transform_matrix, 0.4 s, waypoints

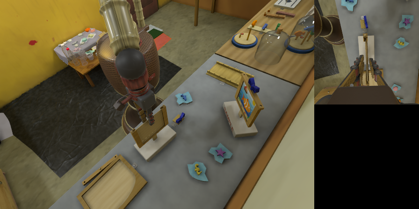R 531 -320 1014, 0 0 -100, 99 -12 0, 18. Base. Camera 853 -519 1577, -48 38 -79, 74 66 -13
matrix: 0.119 0.993 -0.003 0.531 0.993 -0.119 0.003 -0.320 0.003 -0.003 -1.000 1.014; gripper: 0.018
base: 0.000 0.000 0.000

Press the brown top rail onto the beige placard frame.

matrix: 0.118 0.993 -0.003 0.531 0.993 -0.118 0.001 -0.320 0.000 -0.004 -1.000 1.020
base: 0.001 0.001 0.000
